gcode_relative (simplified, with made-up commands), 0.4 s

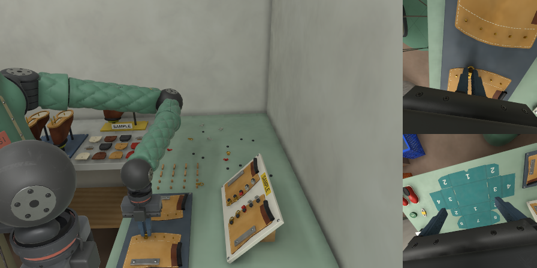R 548 -541 323, 0 0 -100, 0 100 0, 110. L 527 -67 30, 0 0 -100, 100 0 0, 9. Base. Camera 734 -809 707, -3 90 -43, 100 1 -4

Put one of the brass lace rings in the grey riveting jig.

T2 G91 G1 X0.6 Y0.0 Z-0.3 A0.1 B0.1 C-0.3 S23.7
